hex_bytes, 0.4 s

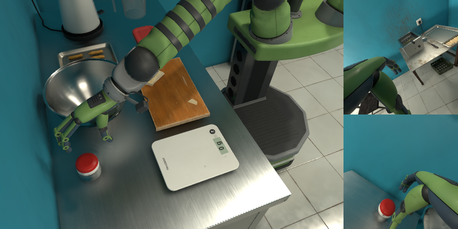R -207 599 410, -25 96 -12, -87 -28 -41, 92, tips 15 -12 143, 23 94 144, 6 94 144. L 718 438 579, 0 100 0, -35 0 94, 118, tips 15 27 141, 23 -110 144, 6 -110 144. Camera 722, 0 77 64, 100 -1 0

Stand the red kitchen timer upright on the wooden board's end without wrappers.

85181D9A98008008003928008008008008008008008008007FF800800800800800000800800800800800800800800800
